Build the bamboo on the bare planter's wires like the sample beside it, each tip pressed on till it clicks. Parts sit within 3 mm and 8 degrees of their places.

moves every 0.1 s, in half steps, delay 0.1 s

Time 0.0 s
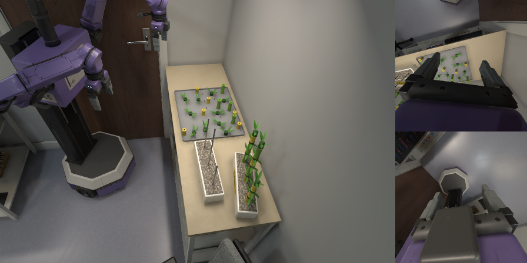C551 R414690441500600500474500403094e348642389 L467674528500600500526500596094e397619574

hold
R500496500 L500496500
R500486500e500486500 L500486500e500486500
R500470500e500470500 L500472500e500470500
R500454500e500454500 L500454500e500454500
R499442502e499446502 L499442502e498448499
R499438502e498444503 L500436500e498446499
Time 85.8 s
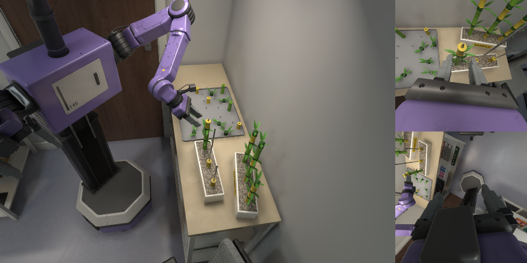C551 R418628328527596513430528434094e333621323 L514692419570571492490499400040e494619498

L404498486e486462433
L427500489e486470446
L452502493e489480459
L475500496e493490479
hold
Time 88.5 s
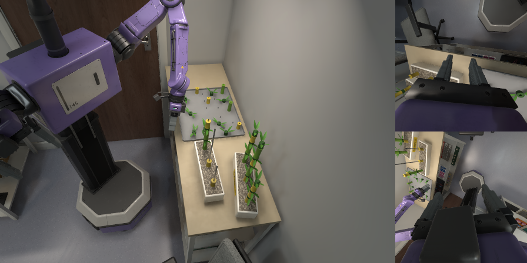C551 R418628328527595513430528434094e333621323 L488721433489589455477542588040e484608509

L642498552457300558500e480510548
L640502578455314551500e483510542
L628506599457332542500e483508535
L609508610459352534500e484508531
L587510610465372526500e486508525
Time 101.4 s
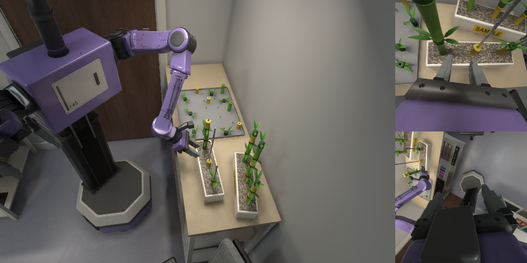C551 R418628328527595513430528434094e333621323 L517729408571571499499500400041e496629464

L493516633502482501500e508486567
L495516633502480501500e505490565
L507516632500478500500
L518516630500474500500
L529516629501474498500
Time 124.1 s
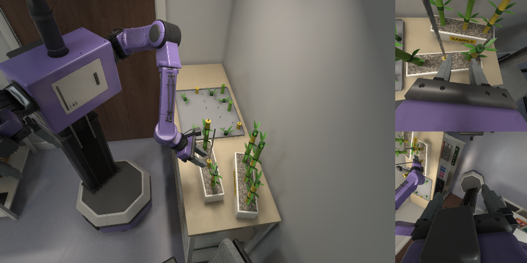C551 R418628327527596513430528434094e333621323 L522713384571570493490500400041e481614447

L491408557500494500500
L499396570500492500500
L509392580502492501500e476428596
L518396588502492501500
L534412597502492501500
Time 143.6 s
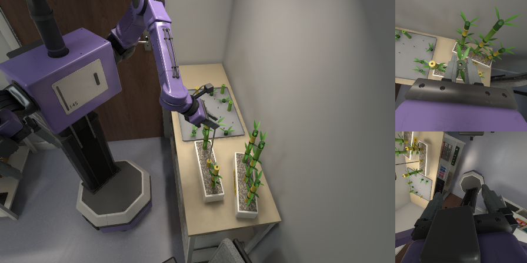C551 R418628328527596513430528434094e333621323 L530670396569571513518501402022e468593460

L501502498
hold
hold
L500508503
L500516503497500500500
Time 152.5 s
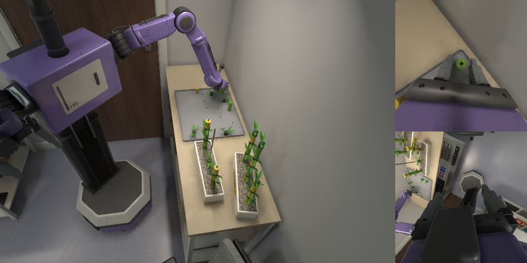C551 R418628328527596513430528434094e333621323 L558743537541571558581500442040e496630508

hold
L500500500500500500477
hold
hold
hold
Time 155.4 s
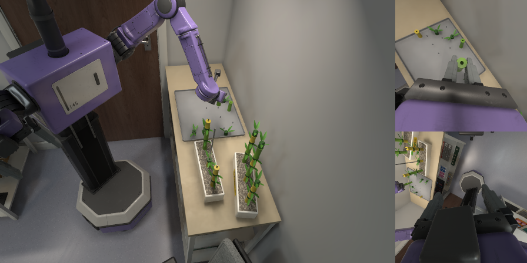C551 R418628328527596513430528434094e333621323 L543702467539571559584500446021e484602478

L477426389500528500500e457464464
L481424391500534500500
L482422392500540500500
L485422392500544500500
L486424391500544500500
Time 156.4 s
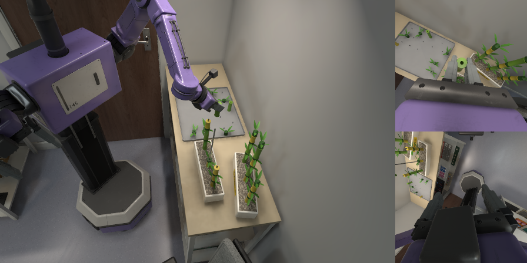C551 R418628328527596513430528434094e333621323 L534670418564571530542500409021e469590469

L485454395499538502500e486498476
L486468408498532499500
L488484430498522499500
L492496451498516499500
L497502475
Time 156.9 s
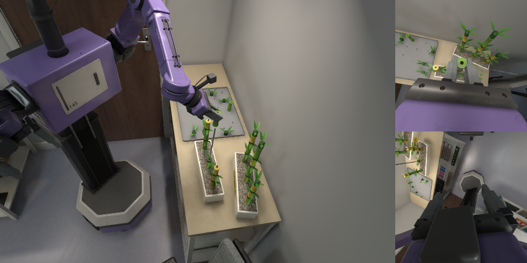C551 R418628327527596513430528434094e333621323 L531662398570571513518500402021e466590463

hold
hold
hold
hold
L500506500
L502514501502500501500
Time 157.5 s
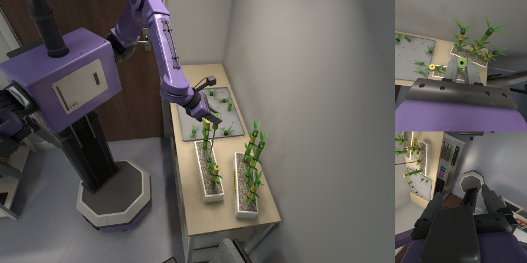C551 R418628328527596513430528434094e333621323 L531662395570571511516499401021e466591462

L502526501
L502538501
L502562501
L500584500
L500604500
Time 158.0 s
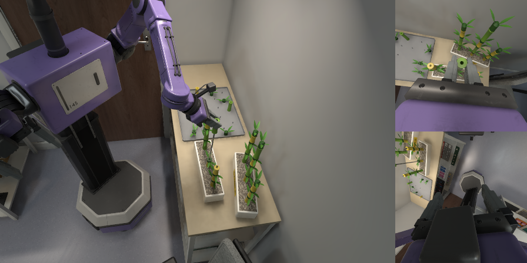C551 R418628328527596513430528434094e333621323 L531670396569571511516500401021e468593461

L500614500
L500618500
L500618500e523550454
L500620500
L499618502
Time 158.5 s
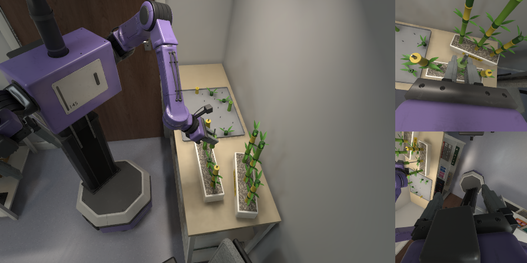C551 R418628328527596513430528434094e333621323 L531695395569571512516500401021e474602453

L499604502
L499586502
L500560500
L500540500498500499515
L499520502
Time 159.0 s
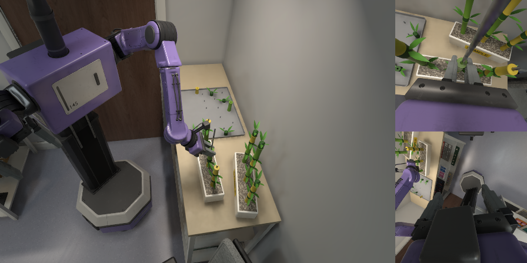C551 R418628328527596513430528434094e333621323 L531715395569571511516500401021e478613445

hold
hold
L500500500
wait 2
L488496499
L475492496
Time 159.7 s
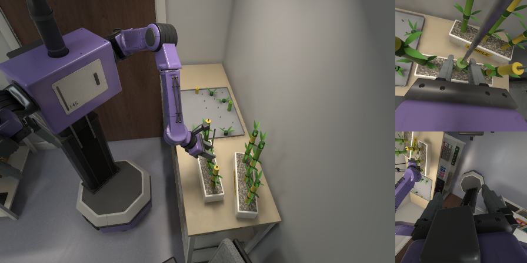C551 R418628328527596513430528434094e333621323 L531716395570571511516500401036e478615444

L453486492
L440484489500500500504
L445486490502502501500
L458490495502504501500
L469496504500510503500
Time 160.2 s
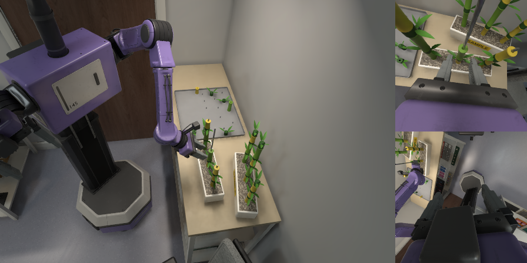C551 R418628328527595513430528434094e333621323 L521714394570571511515500401040e475612443

L471500511499518504500e495476516
L469506524500528510500e501470531
L463510535500536513500
L460516548500540513500
L461520553502544514500
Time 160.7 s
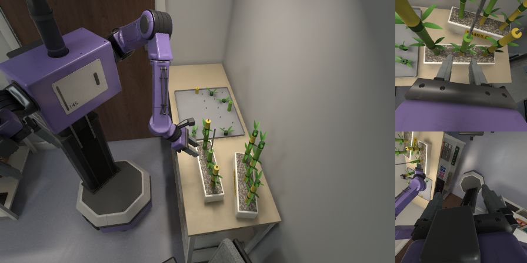C551 R418628327527595513430528434094e333621323 L514714398567575499497500400040e474606447

L468524561502544514500
L474526566503544515500
L482526572503544515500
L491526577505544514500
L500528581505544514500
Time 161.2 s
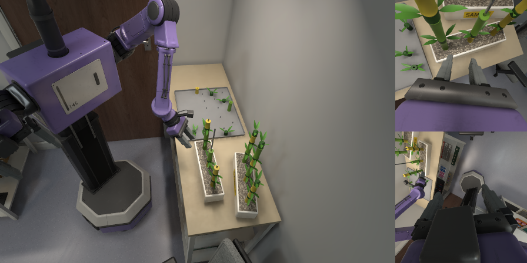C551 R418628327527595513430528434094e333621323 L508719412555581480465500406040e479602462

L509528583506544512500
L515530585507544513500e520506592
L521528584509544512500
L527528582510544510500
L533528579510544510500
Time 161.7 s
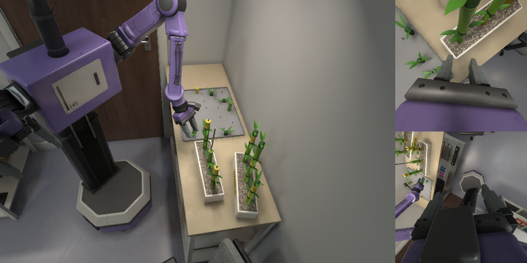C551 R418628328527595513430528434094e333621323 L511725429538587468436500423040e485602482

L536528574511544509500
L537528569511544509500
L538528565511544509500
L539528561512546507500
L540530556511546506500
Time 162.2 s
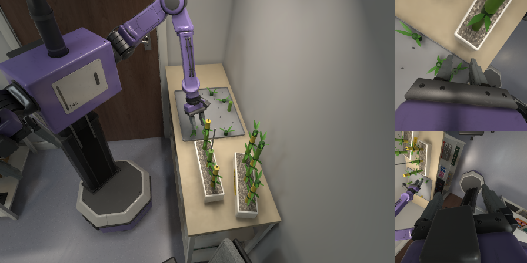C551 R418628328527595513430528434094e333621323 L519732445521591465414500449040e487605494

L541530552512544504500
L537530544512540504500
L532530537510534503500
L523524526509526502500
L515518517504518501500
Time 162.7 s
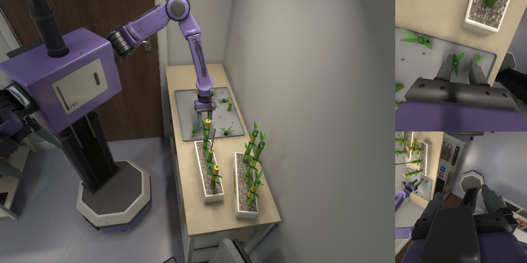C551 R418628328527595513430528434094e333621323 L527738455507595468403500477040e491611495

hold
L503504502
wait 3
L500500500
L500502500
L500508500
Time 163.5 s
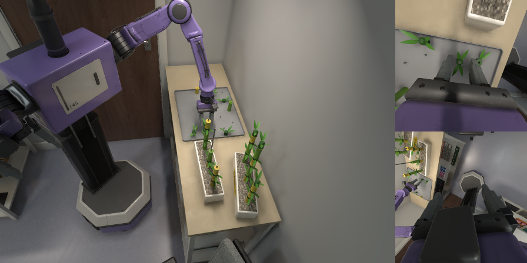C551 R418628328527596513430528434094e333621323 L529740456505595469401500483040e492614495

L500518500
L499536502
L499550502
L499554502
L500548500
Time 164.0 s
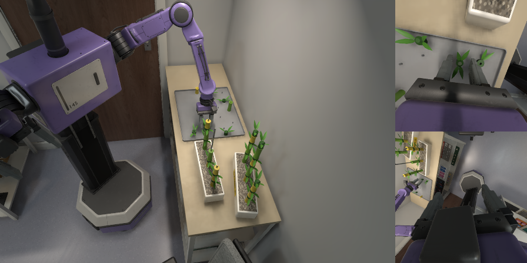C551 R418628328527595513430528434094e333621323 L529745456505595469401500483040e495618495

L500538500
L500528500
L500518500
hold
hold
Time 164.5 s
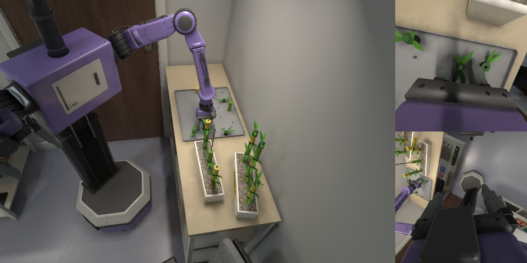C551 R418628328527596513430528434094e333621323 L529753456505595469401500483040e497625495

L499500502501500498460
hold
hold
hold
hold
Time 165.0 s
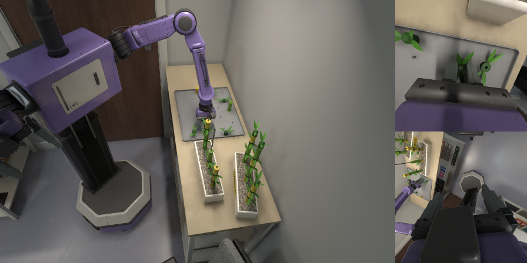C551 R418628328527596513430528434094e333621323 L528754456506595470401501483020e498625495

hold
L500486500
L501474498
L503460492
L508450483
L516434467500502503500e482454478
L525416448500504503500
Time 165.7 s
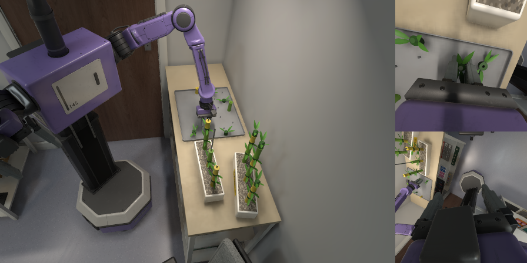C551 R418628328527596513430528434094e333621323 L529748455506595470401501483020e496620494

L532404433500506500500
L536398424500506500500
L535396419500506500500
L538396415500506500500
L536398414
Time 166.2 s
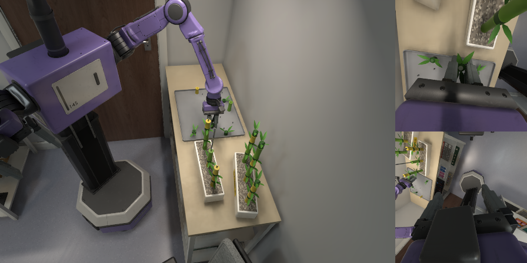C551 R418628328527596513430528434094e333621323 L535728442504595470401500486020e490609485

L533400412500504500500
L531402408
L531406405500504500500
L527410400e487498452
L524416394
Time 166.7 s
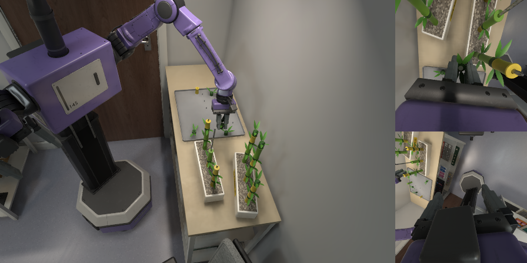C551 R418628328527596513430528434094e333621323 L543706422504595470401500489020e484603473

L517424389500498500500
L510432383498496499500
L496448378498492499500
L482464372498492499500
L466494375499492502500
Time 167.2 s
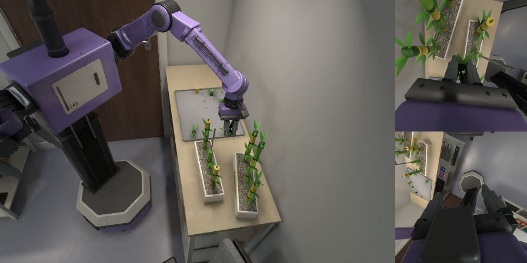C551 R418628328527596513430528434094e333621323 L546690398504595470401500488020e481605460

L455520382499492502500
L450540398
L453546418
L464538442
L474528462
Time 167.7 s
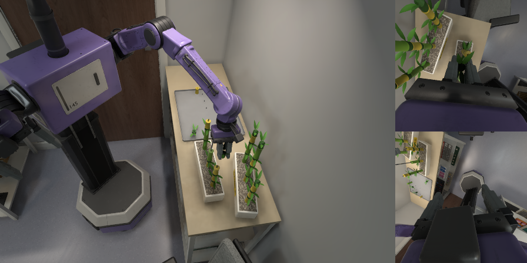C551 R418628327527596513430528434094e333621323 L537694374505595470401500483020e477612444

L485516481
L493508492
hold
hold
L502506501
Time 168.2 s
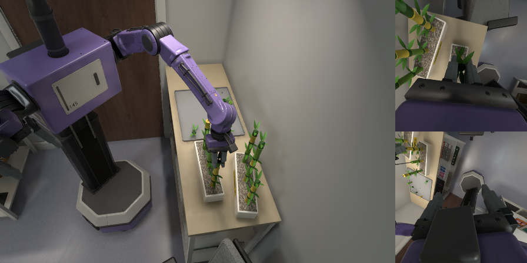C551 R418628328527596513430528434094e333621323 L533698369505595470401500483020e476614441

L500514503
L500524503
L499532502
L500534500
L500534500501500498500
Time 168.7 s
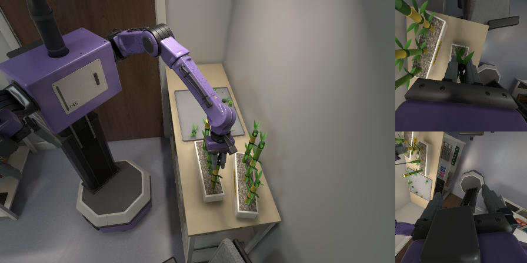C551 R418628328527595513430528434094e333621323 L534701369505595470401500483020e476616441

L500532500
L500532500502500501500
L500530500
hold
hold
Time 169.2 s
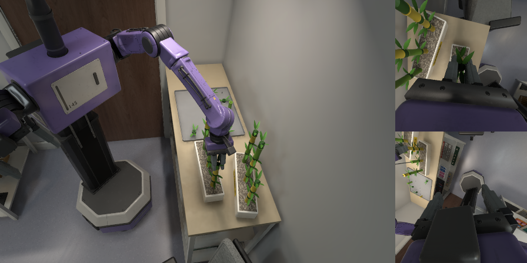C551 R417628328527595513430528434094e333621323 L534702369507595469402501483020e476616440

L500516500
L500510500
L500502500
L500498500
L500496500
hold
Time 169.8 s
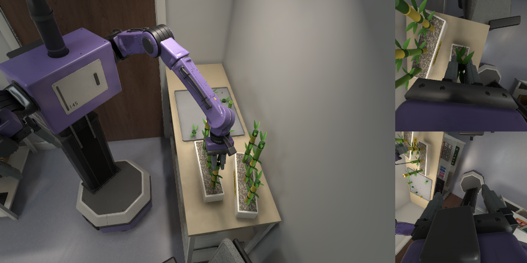C551 R418628328527596513430528434094e333621323 L534702369506595470402500483020e476616440

hold
L500496500500500500516
hold
hold
hold
hold
